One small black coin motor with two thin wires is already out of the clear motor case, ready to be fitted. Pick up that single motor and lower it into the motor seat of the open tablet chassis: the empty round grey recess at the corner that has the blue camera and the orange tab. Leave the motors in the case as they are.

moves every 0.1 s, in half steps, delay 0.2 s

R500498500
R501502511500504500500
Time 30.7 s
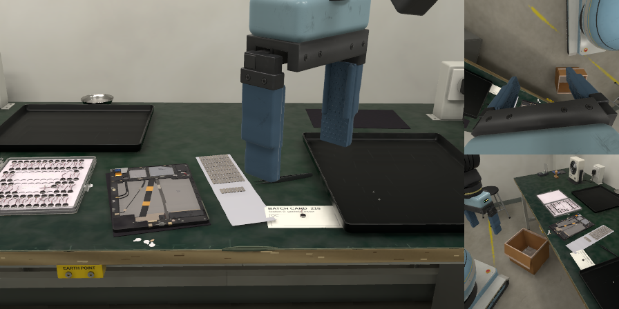C522 R515544350500600500432500427094e437437287

R506508528500510500500
R510518554500514500500
R515526579500520500500
R517532596500522500500
R519536600500522500500
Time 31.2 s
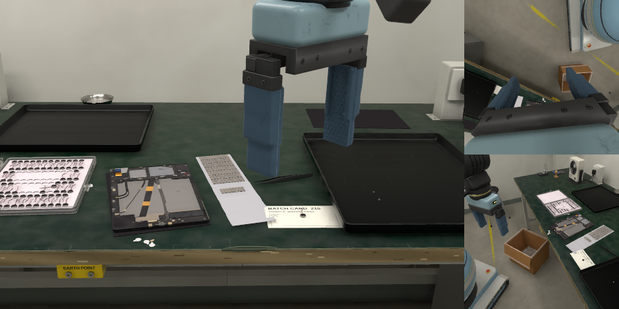C522 R516547358500600500426500432094e440439291

R519538600500522500500
R519538600500524500460
R519538600501524498460
R518542602501522498460
R516544601501522498460
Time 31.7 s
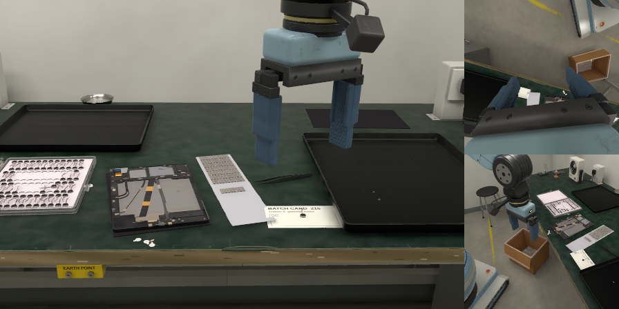C522 R521557384500600499414499449089e449451311

R519546598500524500464
R520546596503524500500
R519550598503522500500
R519552595501522498500
R517558593500522500500
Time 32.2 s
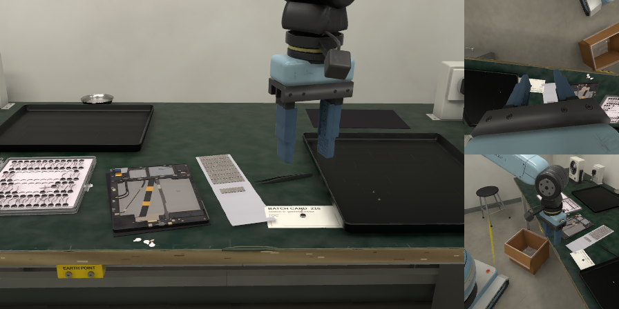C522 R525569411500600500405500469044e456469331

R516558585500524500500
R514560578501524498500
R511556568501522498500
R513554557502522501500
R510548544502520501500
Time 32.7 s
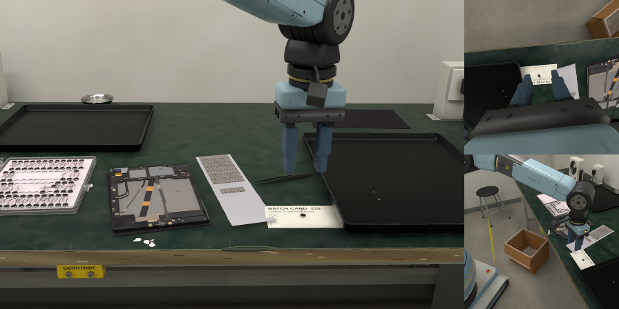C522 R529585433500600499401500489040e461495348

R507544536501518498500
R504534527501512498500
R503528518500506500500
R504520511
R502514507500502500500
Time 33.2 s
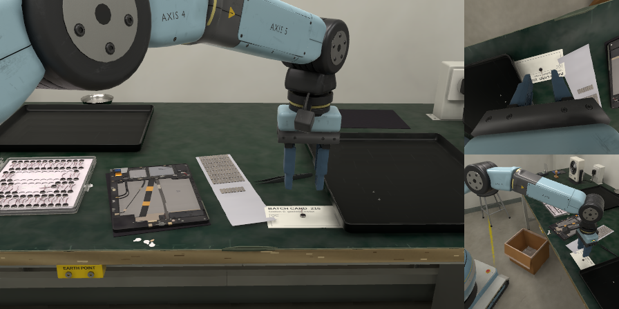C522 R531597443500600500400500504040e465517356

R502508504
R502504504
hold
hold
hold
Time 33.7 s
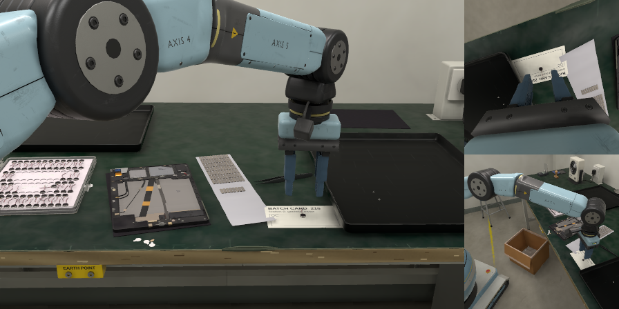C522 R531600445500600500400500505040e466524357

hold
hold
hold
hold
hold
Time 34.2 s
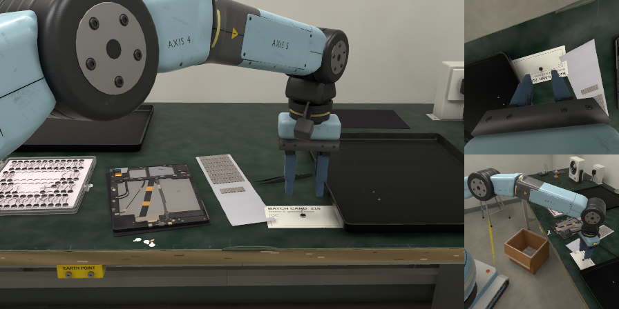C522 R531600445500600500400500505040e466524357

R501496498
hold
hold
hold
R500518500500496500479
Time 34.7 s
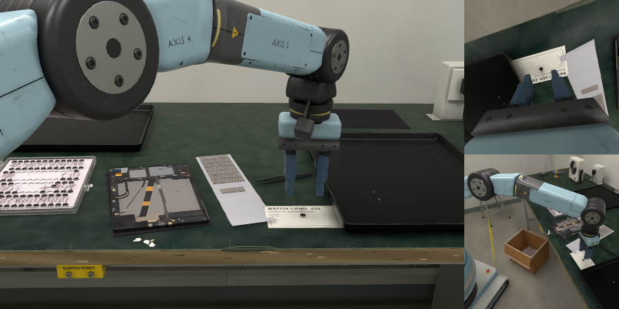C522 R532600445500600500400500505040e466523357

R500538503500490500500
R500544503500488500500
R502532501500490500500
R503522500500494500500
R503516500500496500500
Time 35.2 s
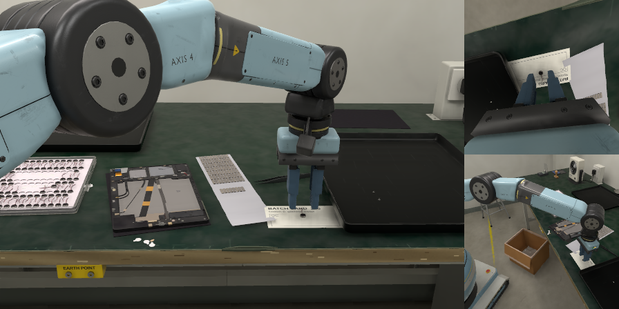C522 R532607445500600500400500499022e466527358

R500510500
R500504500
R500502500
hold
hold
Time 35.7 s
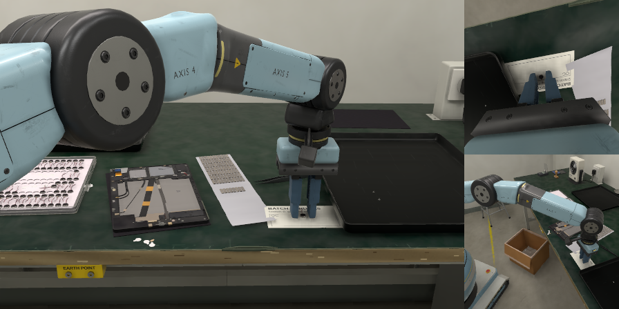C522 R532611446500600499400500497019e467530358

hold
hold
hold
hold
R500498500500500500496
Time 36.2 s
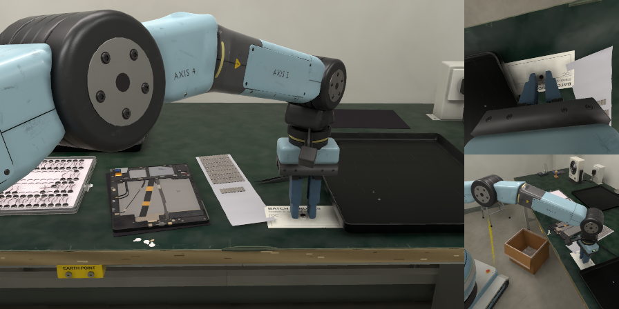C522 R532611446500600499400500497019e467530358

hold
hold
R501498498500500500496
hold
R501498498502500501497
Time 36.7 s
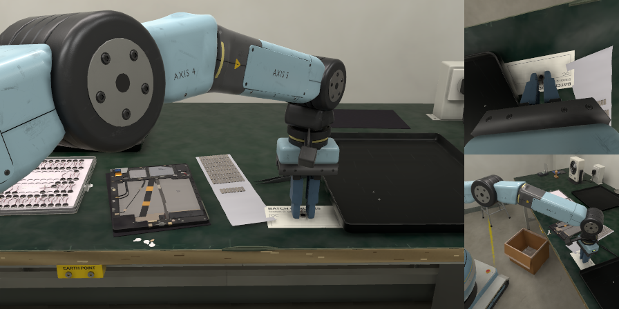C522 R532611446500600499400500497011e467530358

hold
hold
hold
hold
R500494500
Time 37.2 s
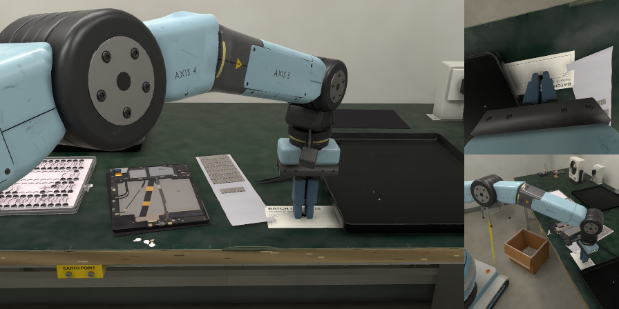C522 R532611446499600500400500497009e467530358

R500492500
R500490500
R500492500
hold
R500496500
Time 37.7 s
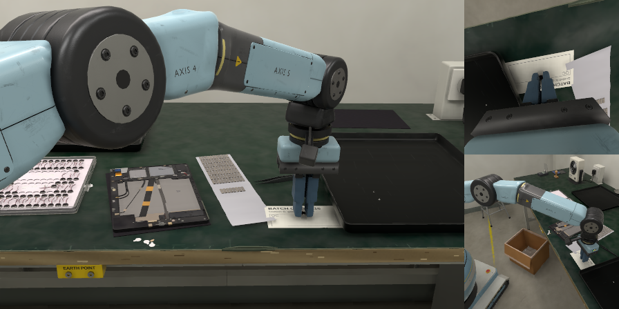C522 R532610446500600500400500497009e467530358

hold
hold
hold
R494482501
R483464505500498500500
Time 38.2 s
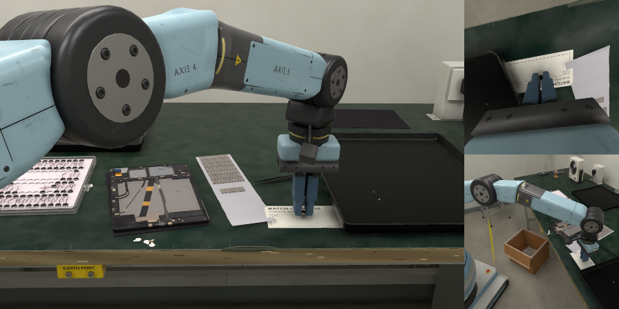C522 R532610446500600500400500497009e467529358

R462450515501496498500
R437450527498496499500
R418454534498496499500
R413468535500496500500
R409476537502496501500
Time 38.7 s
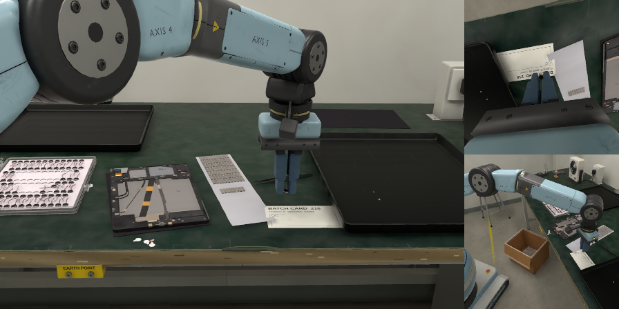C522 R524601449500600500400500494010e462521359

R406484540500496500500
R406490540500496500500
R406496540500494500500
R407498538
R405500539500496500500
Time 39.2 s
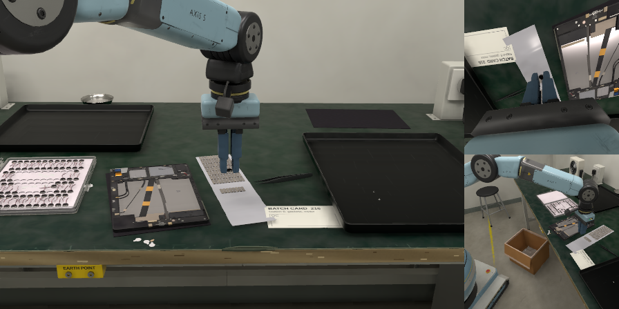C522 R498596459500600500400500490010e448512364

R407504538499496502500
R407506538499496502500
R410510538500496500500
R411508536502496501500
R422512532502496501500
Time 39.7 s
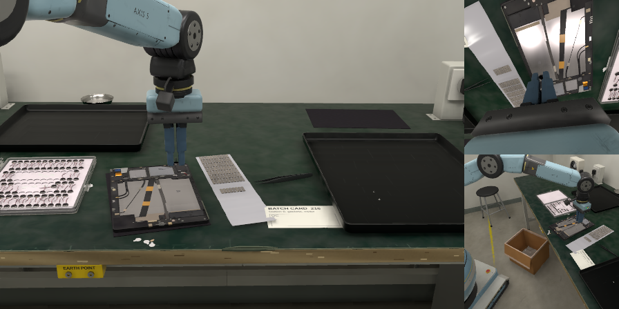C522 R475597468500600499401500487009e435512369

R432514527500496500500
R443514523500496500500
R452512521500496500500
R465510515
R473510511
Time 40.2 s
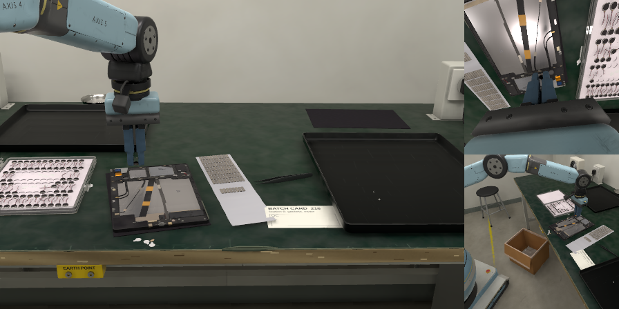C522 R454601477500600500401500483009e425516373

R482504506
R486504504
R493502502
R496500502
hold
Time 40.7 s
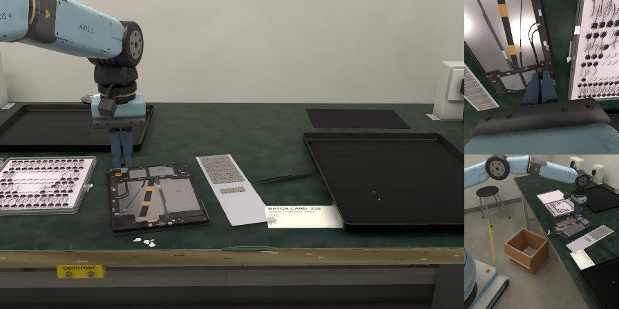C522 R449604479500600500402500482009e422520374

hold
R501498498
hold
hold
hold
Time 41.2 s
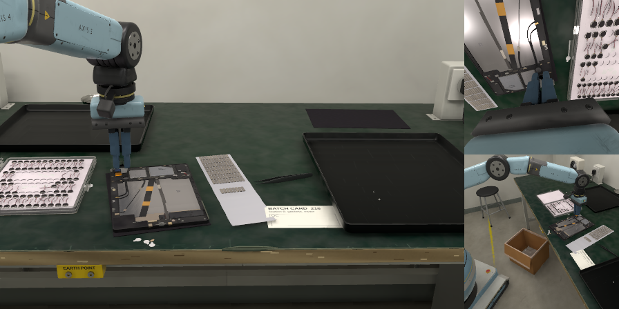C522 R448604480500600500402500482009e422520375

hold
hold
hold
R505504497
R509510495
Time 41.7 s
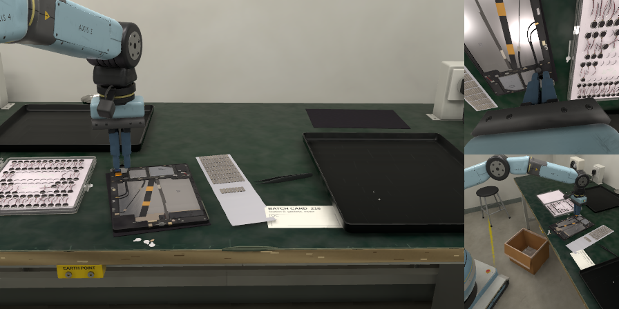C522 R448604480500600500402500482009e422520375

R509514495
R505514497
R503512497
R501508498
R500504500
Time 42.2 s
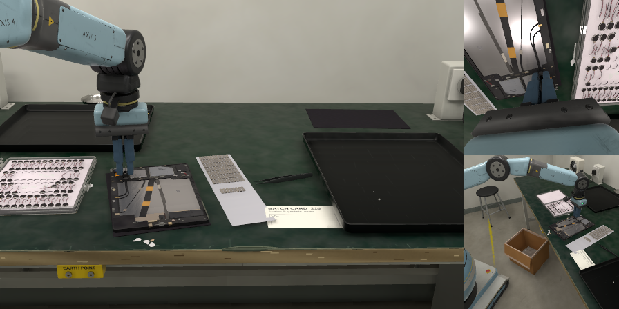C522 R450608479500600500402500482009e423521375

R500502500
R500500500
hold
hold
hold
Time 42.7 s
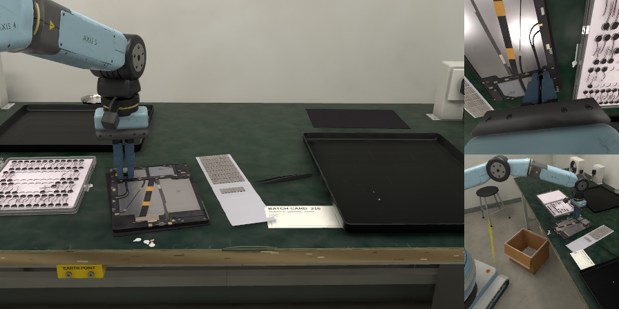C522 R450609479500600500402500482009e423522375

hold
hold
hold
R501498498
R501498498500500500505
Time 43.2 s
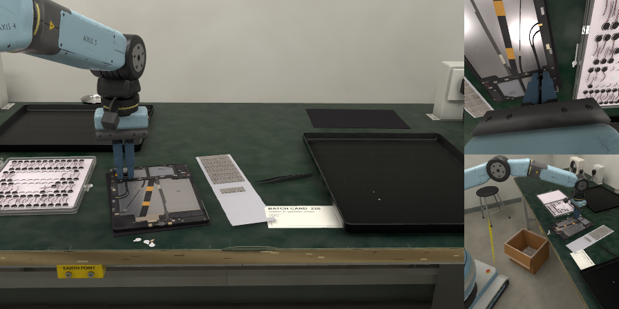C522 R450609479500600500402500482009e423522375

hold
hold
hold
hold
R500486500
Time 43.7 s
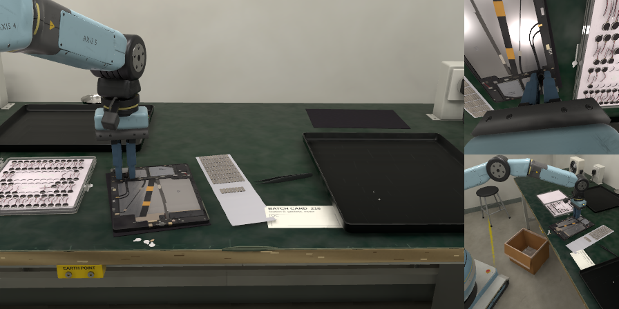C522 R450609479500600500402500482014e423522375

R500472500500500500529
R499454502
R499444504
R499440507
R501448506
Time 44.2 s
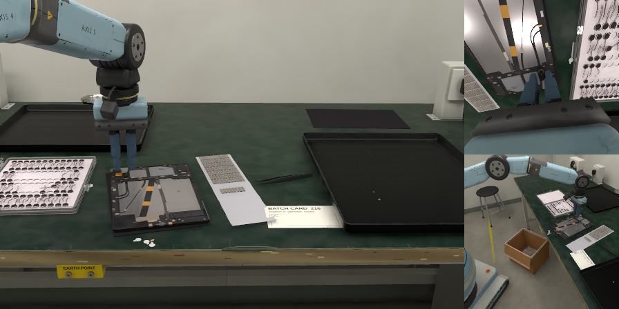C522 R449603479500600500402500482022e422520374

R499462504
R499476504
R500488503
hold
hold
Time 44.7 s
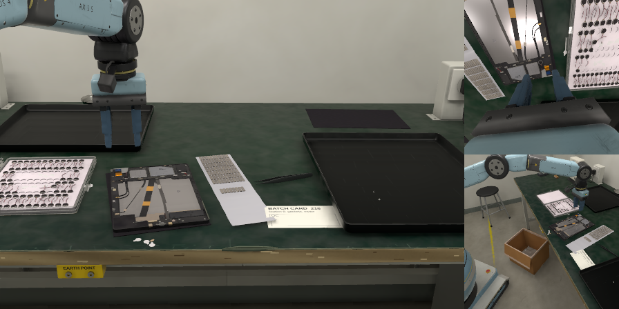C522 R449593481500600500402500482043e422518374

hold
hold
hold
hold
hold
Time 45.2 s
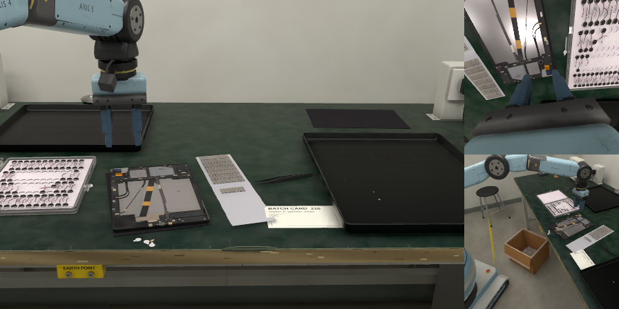C522 R449593481500600500402500482043e423519374

hold
hold
hold
hold
hold
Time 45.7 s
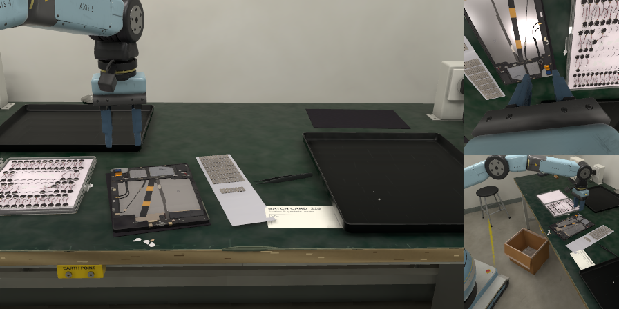C522 R449593481500600500402500482043e423519374

hold
hold
hold
hold
hold
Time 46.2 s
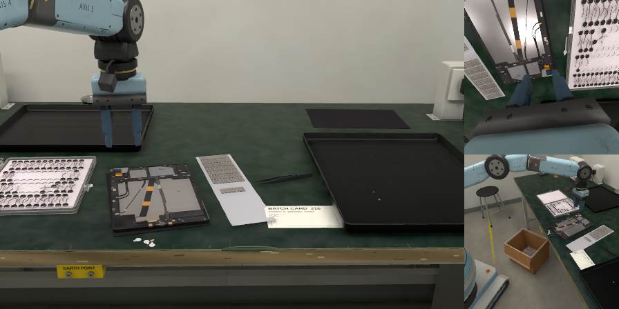C522 R449593481500600500402500482043e423519374

done
